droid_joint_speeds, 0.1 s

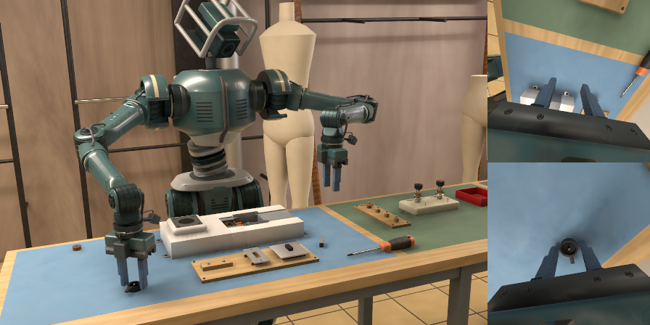R joints 70 44 -85 58 -97 74 -125, 559 -373 21, 1 1 -100, 65 76 1, 43. L joints 65 64 -71 120 80 -92 -35, 383 262 136, 0 -2 -100, 100 0 0, 47. Torso joints 457. Base. Camera 1665 -469 556, -92 32 -23, 34 94 -3

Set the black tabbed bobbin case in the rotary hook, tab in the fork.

[0.00, 0.00, 0.00, 0.00, 0.00, 0.00, 0.00, 0.61, 0.00, 0.00, 0.00, 0.00, 0.00, 0.00, 0.00, 0.57, 0.000, 0.000, 0.000, 0.00]
